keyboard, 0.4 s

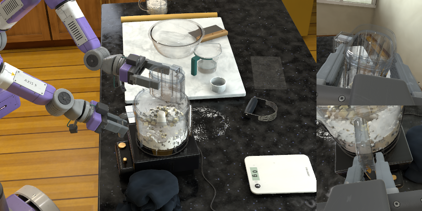R -141 1111 1278, 81 57 14, 17 0 -99, 23. L -14 963 1341, 92 8 -38, -38 1 -92, 73. Camera 1297, -1 63 78, 100 2 0

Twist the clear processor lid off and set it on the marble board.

R> x23 L> x10
